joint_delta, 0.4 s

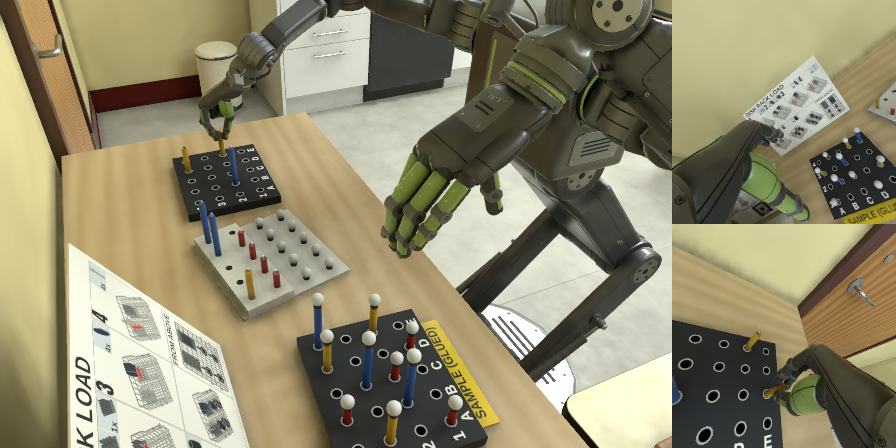R joints 104 60 -120 89 -119 56 -108, 568 -420 79, -1 0 -100, 87 -49 -1, 4, tips 15 38 125, 24 56 126, 6 58 125, -10 41 61, -21 40 55. L joints 104 67 -64 97 -98 96 -152, 477 369 360, 0 0 -100, -100 0 0, 96, tips 15 12 123, 21 -106 124, 4 -106 125, -13 -107 122, -28 -104 102. Torso joints 371. Base. Camera 737 717 678, -30 -73 -61, -93 38 0

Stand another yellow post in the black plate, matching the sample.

R502501501501501502499497t500501500i500499500m500499500r500500500l500500500 B500500500
